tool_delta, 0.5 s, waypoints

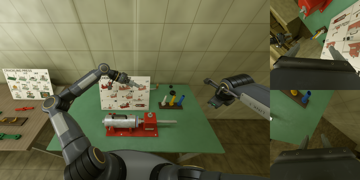R 451 439 321, 34 90 28, 74 -44 52, 44. L -6 452 476, 84 54 -7, -36 64 68, 106. Base. Head 8 46. Camera 732, 0 72 69, 100 0 0

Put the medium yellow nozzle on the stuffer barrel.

R499500501 L431469689462517538500 B500500500
